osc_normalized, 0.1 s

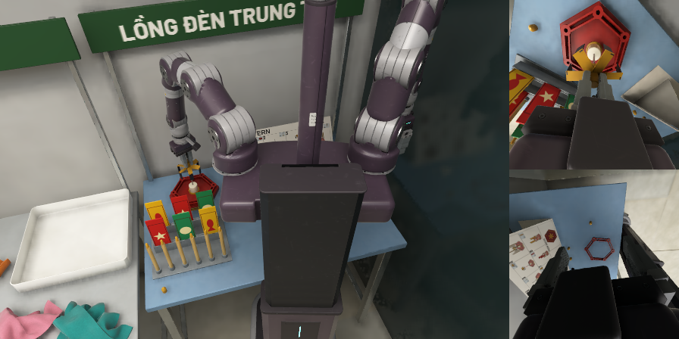R 260 -310 384, 0 0 -100, -93 -38 0, 94. L 392 440 173, 0 -1 -100, 65 -76 0, 14. Base. Camera -665 77 1140, 72 6 -69, 4 -100 -5

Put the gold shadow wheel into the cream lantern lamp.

[0.000, 0.000, 0.000, 0.000, 0.000, 0.000, -1.00, -0.001, 0.003, -0.013, 0.000, 0.000, 0.000, 1.00, 0.000, 0.000, 0.000]
